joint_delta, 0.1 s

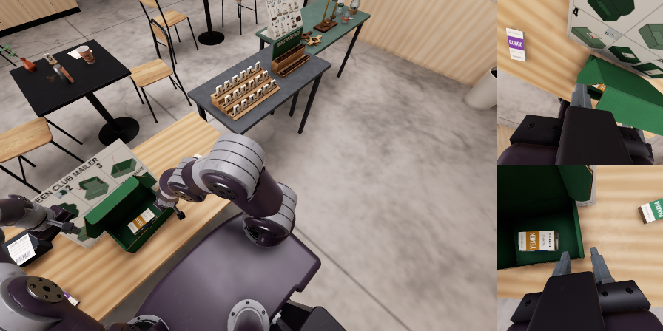R joints -26 30 95 28 -104 8 118, 480 -21 911, 49 9 -87, 17 -99 0, 40. L joints 9 52 18 69 0 39 12, 546 265 1021, 1 0 -100, 36 -93 1, 0. Torso joints 891. Base. Camera -8 -47 1751, 36 -37 -86, -71 -71 0

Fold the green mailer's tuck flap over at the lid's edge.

R495507505493377507612500 L500496497504500504500501 T498 B500500500
